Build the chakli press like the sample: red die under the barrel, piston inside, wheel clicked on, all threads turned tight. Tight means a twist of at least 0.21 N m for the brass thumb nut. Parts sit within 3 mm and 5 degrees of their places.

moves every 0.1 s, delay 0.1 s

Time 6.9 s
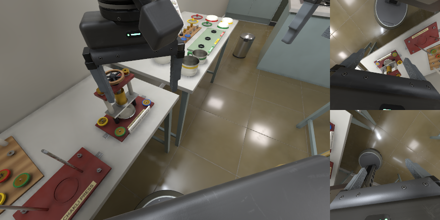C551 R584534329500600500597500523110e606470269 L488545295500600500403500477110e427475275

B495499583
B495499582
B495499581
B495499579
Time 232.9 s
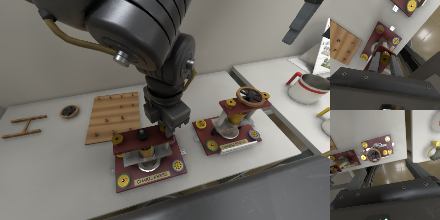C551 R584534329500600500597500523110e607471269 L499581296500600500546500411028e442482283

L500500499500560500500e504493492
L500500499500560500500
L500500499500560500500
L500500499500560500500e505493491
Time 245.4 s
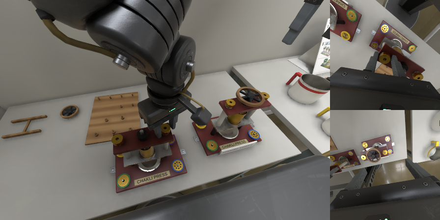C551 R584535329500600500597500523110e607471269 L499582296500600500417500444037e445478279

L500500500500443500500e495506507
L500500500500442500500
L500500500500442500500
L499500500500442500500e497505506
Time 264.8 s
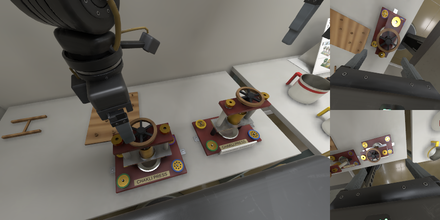C551 R584535329500600500597500523110e607471269 L474559290500600500540500408096e410478276

L457500489e461503478
L470508492
L485510496
L495506499
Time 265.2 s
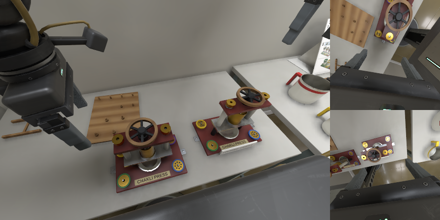C551 R584534329500600500597500523110e607471269 L456557286501600500540500408096e394479267

hold
hold
hold
hold
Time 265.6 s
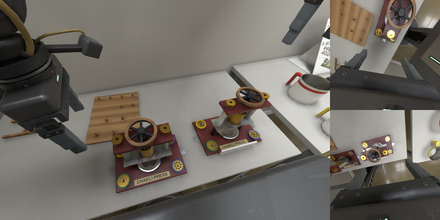C551 R584535329500600500597500523110e607471269 L455559285500600500540500408096e392480267

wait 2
L500500500
hold
L499500500
hold
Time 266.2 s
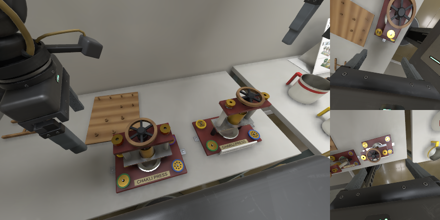C551 R584535329500600500597500523110e607471269 L455559285500600500540500408096e392480267

hold
hold
hold
hold
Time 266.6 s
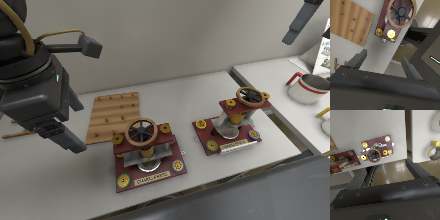C551 R584535329500600500597500523110e607471269 L454559285500600500540500408096e392480267

hold
hold
hold
hold
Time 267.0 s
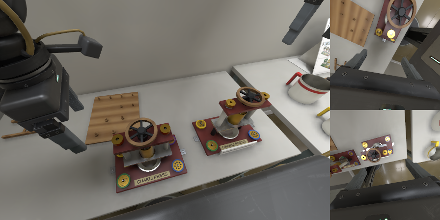C551 R584535329500600500597500523110e607471269 L454559285500600500540500408096e392480267

done
